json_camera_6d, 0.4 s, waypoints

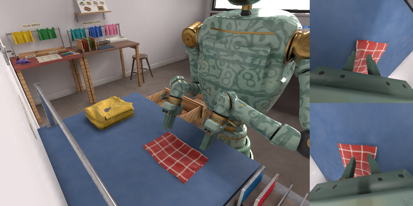R 63 117 906, -25 95 18, 63 2 78, 35. L 211 183 779, -35 90 25, -63 -3 -77, 31. Base. Camera 1376, -4 -87 -50
{"right": {"position": [0.063, 0.117, 0.906], "rotation": [-0.736, -0.303, 0.605, 0.631, 0.017, 0.776], "gripper": 0.035}, "left": {"position": [0.211, 0.183, 0.779], "rotation": [0.691, 0.428, -0.582, -0.633, -0.031, -0.774], "gripper": 0.031}, "base": [0.000, 0.000, 0.000]}

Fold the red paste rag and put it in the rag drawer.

{"right": {"position": [0.036, 0.125, 0.884], "rotation": [-0.874, -0.268, 0.406, 0.455, -0.160, 0.876], "gripper": 0.039}, "left": {"position": [0.205, 0.175, 0.785], "rotation": [0.850, 0.370, -0.375, -0.444, 0.119, -0.888], "gripper": 0.034}, "base": [0.000, 0.000, 0.000]}
